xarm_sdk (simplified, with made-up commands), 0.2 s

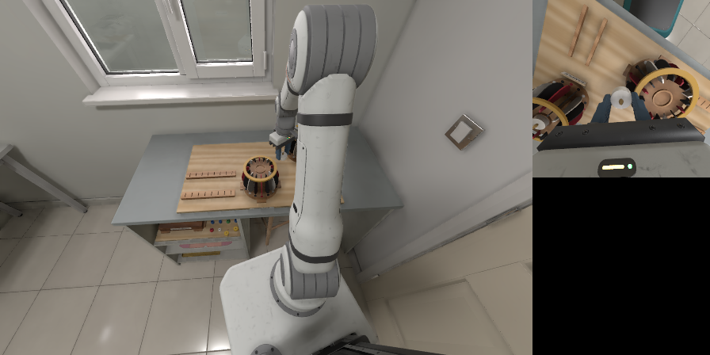R 506 -139 195, 1 -1 -100, -32 95 -1, 36. Base. Head -20 52. Camera -6 124 760, 58 -22 -78, -35 -94 0
arm.set_servo_cartesian([505.9, -138.9, 194.9, -179.4, 0.2, -161.6])
arm.set_gripper_position(278)
base.move(0.0, 0.0, 0.0)
head.move(-20.3, 51.7)

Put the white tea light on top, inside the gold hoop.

arm.set_servo_cartesian([507.8, -85.3, 194.6, -179.7, 0.4, -161.6])
arm.set_gripper_position(265)
